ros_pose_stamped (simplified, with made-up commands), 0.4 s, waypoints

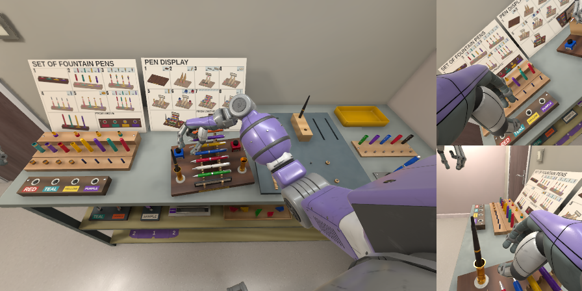R 482 -66 137, -22 52 -82, 74 64 20, 27, tips 15 26 125, 24 68 125, 6 68 126, -10 40 66. L 472 366 267, 0 0 -100, -86 50 0, 28, tips 15 -25 124, 24 -68 125, 6 -68 125, -10 -40 66. Base. Head -21 50. Camera 101 -28 589, 60 -23 -77, -36 -93 0
right_pose: {position: {x: 0.4821, y: -0.0659, z: 0.1370}, orientation: {x: -0.370, y: -0.880, z: -0.206, w: 0.213}}
right_gripper: {position: 0.0270}
right_thumb: {thumb_x: 0.0153, thumb_y: 0.0260, thumb_z: 0.1248}
right_index: {index_x: 0.0238, index_y: 0.0679, index_z: 0.1254}
right_middle: {middle_x: 0.0061, middle_y: 0.0682, middle_z: 0.1256}
right_ring: {ring_x: -0.0100, ring_y: 0.0405, ring_z: 0.0658}
left_pose: {position: {x: 0.4723, y: 0.3660, z: 0.2667}, orientation: {x: 0.498, y: -0.867, z: 0.000, w: 0.001}}
left_gripper: {position: 0.0283}
left_thumb: {thumb_x: 0.0148, thumb_y: -0.0250, thumb_z: 0.1244}
left_index: {index_x: 0.0238, index_y: -0.0684, index_z: 0.1254}
left_middle: {middle_x: 0.0060, middle_y: -0.0681, middle_z: 0.1253}
left_ring: {ring_x: -0.0102, ring_y: -0.0401, ring_z: 0.0665}
base: {forward: 0.0000, left: 0.0000, turn_left: 0.000}
head: {pan: -0.367, tilt: 0.873}

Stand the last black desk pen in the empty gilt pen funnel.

right_pose: {position: {x: 0.5047, y: -0.1116, z: 0.1454}, orientation: {x: -0.444, y: -0.854, z: -0.272, w: -0.013}}
right_gripper: {position: 0.0275}
right_thumb: {thumb_x: 0.0155, thumb_y: 0.0257, thumb_z: 0.1247}
right_index: {index_x: 0.0238, index_y: 0.0682, index_z: 0.1254}
right_middle: {middle_x: 0.0060, middle_y: 0.0685, middle_z: 0.1256}
right_ring: {ring_x: -0.0105, ring_y: 0.0409, ring_z: 0.0655}
left_pose: {position: {x: 0.4722, y: 0.3661, z: 0.2668}, orientation: {x: 0.498, y: -0.867, z: 0.000, w: 0.001}}
left_thumb: {thumb_x: 0.0149, thumb_y: -0.0249, thumb_z: 0.1244}
left_index: {index_x: 0.0238, index_y: -0.0683, index_z: 0.1246}
left_middle: {middle_x: 0.0060, middle_y: -0.0682, middle_z: 0.1254}
left_ring: {ring_x: -0.0102, ring_y: -0.0401, ring_z: 0.0666}
head: {pan: -0.366, tilt: 0.871}
